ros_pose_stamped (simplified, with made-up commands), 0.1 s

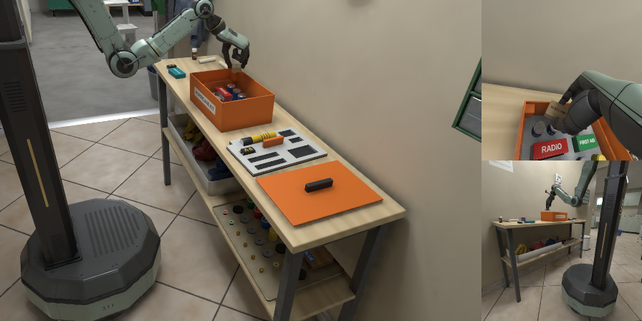R 665 -26 964, 12 12 -98, 88 -47 5, 19, tips 20 29 149, 20 81 150, 8 53 76, -13 51 67. Base. Camera -27 -1326 1471, 41 72 -55, 89 -46 6
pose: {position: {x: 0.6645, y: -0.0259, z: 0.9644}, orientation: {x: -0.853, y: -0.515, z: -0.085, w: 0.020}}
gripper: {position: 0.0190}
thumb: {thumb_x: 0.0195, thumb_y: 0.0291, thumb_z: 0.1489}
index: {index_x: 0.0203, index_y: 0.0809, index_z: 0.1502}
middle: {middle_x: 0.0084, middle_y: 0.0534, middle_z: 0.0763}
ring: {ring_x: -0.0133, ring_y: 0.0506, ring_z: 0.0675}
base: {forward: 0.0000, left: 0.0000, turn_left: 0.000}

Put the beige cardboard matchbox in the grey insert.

pose: {position: {x: 0.6709, y: -0.0703, z: 0.9632}, orientation: {x: -0.892, y: -0.444, z: -0.081, w: 0.004}}
gripper: {position: 0.0034}
thumb: {thumb_x: 0.0203, thumb_y: 0.0409, thumb_z: 0.1467}
index: {index_x: 0.0220, index_y: 0.0693, index_z: 0.1474}
middle: {middle_x: 0.0084, middle_y: 0.0530, middle_z: 0.0765}
ring: {ring_x: -0.0133, ring_y: 0.0503, ring_z: 0.0681}
